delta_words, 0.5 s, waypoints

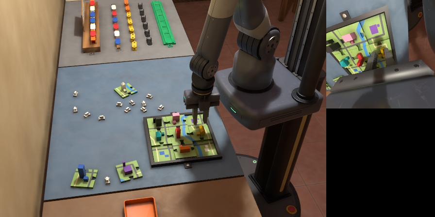R 121 854 952, 0 100 0, 99 0 16, 24. Base. Camera 1768, 0 64 76, 100 1 0

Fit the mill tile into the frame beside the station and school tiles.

R left 152 up 15 away 132 ccw 14 open 3 B500500500
